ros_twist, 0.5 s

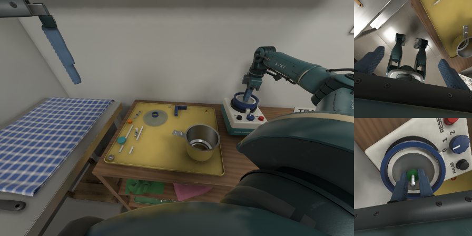R 360 -671 940, 0 0 -100, -60 80 0, 21. L 351 33 1225, 0 0 -100, 0 -100 0, 110. Base. Head -35 42. Camera 98 -48 1310, 61 -43 -67, -57 -82 0

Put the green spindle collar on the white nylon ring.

right_twist: {linear: {x: 0.000, y: -0.001, z: -0.001}, angular: {x: 0.00, y: 0.00, z: 0.00}}
right_gripper: {position: 0.036}
left_twist: {linear: {x: 0.000, y: 0.000, z: 0.000}, angular: {x: 0.00, y: 0.00, z: 0.00}}
left_gripper: {position: 0.110}
cmd_vel: {linear: {x: 0.000, y: 0.000}, angular: {z: 0.000}}
head: {pan: 0.00, tilt: 0.00}
